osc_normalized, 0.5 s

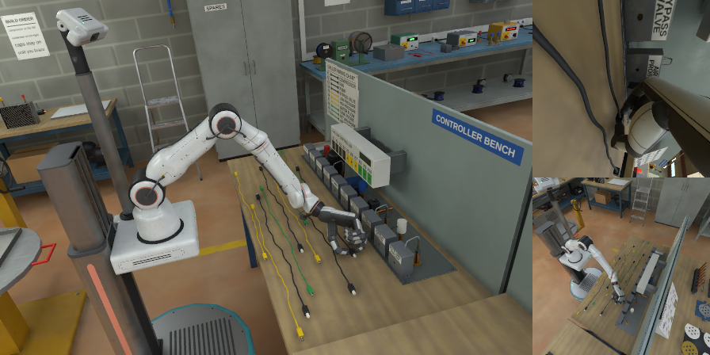R 727 -206 8, 1 -79 -62, 100 0 1, 10, tips 24 44 155, 25 89 157, 9 62 105, -14 57 94, -30 56 85. Base. Camera 278 -1170 912, 15 87 -47, 97 -22 -11

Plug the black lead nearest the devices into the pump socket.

[0.001, -0.002, -0.020, 0.000, 0.000, 0.000, 0.98, 0.003, 0.038, -0.001, 0.009, -0.031, 0.001, 0.000, 0.000, 0.000, 0.000, 0.000, 0.000, 0.000, 0.000, 0.000, 0.000, 0.000, 0.000]
